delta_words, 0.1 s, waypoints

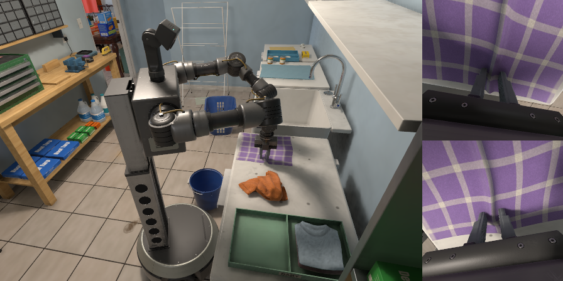R 244 849 1017, 0 100 1, 98 0 -20, 24. L 283 849 1194, 0 100 0, -98 0 21, 23. Base. Camera 1713, -3 58 81, 100 4 0

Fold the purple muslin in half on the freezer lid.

R right 1 down 3 tipaway 0 close 5 L right 1 down 4 ccw 1 close 4 B500500500
